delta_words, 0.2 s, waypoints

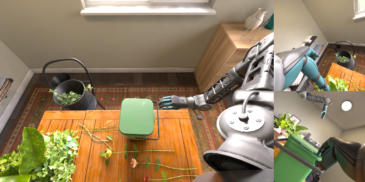R 153 689 331, -71 70 7, -70 -71 3, 20, tips 15 33 123, 21 66 125, 4 70 125, -12 65 122. L -390 227 203, 0 100 0, 83 0 -55, 96, tips 15 12 123, 21 -106 124, 4 -106 125, -13 -107 122. Base. Camera 891, 0 84 54, 100 0 0

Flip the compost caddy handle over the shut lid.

R left 12 up 44 away 1 tipright 4 open 44t500472502i500523501m500519501r500523500 L right 0 B500500500
